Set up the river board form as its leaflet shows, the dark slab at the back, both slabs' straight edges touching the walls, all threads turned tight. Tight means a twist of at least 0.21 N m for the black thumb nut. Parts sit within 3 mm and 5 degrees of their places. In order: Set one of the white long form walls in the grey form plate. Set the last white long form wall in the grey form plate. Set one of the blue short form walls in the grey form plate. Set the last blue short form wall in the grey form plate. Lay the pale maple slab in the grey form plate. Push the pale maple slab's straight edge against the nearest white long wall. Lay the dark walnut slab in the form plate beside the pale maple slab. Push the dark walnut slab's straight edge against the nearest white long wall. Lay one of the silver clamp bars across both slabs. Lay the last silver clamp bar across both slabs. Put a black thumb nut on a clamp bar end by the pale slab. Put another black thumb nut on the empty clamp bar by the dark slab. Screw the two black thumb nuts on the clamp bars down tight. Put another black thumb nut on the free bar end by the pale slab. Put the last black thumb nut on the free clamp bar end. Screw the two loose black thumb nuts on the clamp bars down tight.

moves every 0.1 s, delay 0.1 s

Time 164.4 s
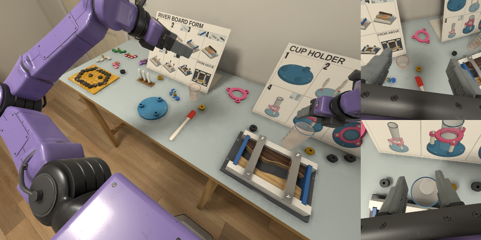C551 R607600327514588546596500472048e618560220 L499558365573557537545500411094e394569312 E534552

R547504468478484504500
R549506467478484503500
R551510466478484502500
R551521466478485501500
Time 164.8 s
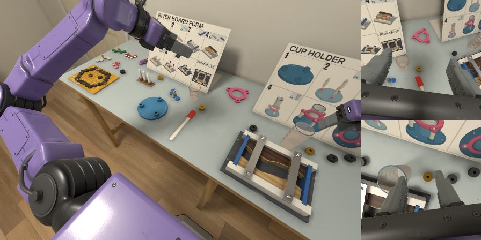C551 R621602318503596526599500488048e618557220 L499558365573557537545500411094e394569312 E534552

R548534468480486500500
R536546475483488500500
R524552483488491500500
R512550491
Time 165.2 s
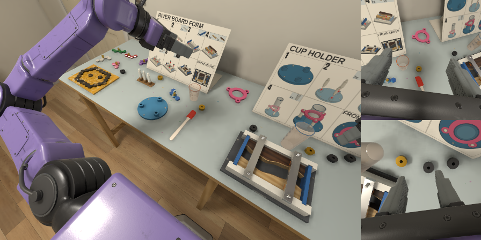C551 R634608309500600508600500501048e617557223 L499558365573557537545500411094e394569312 E534552

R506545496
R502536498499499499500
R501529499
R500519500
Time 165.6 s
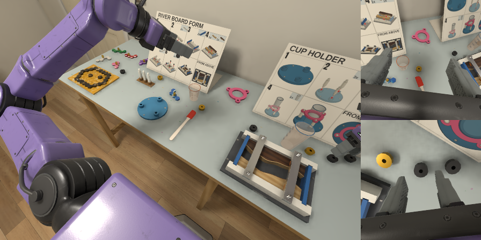C552 R638624306499600500600501507048e617562225 L499558365573557537545500411094e394569312 E534552

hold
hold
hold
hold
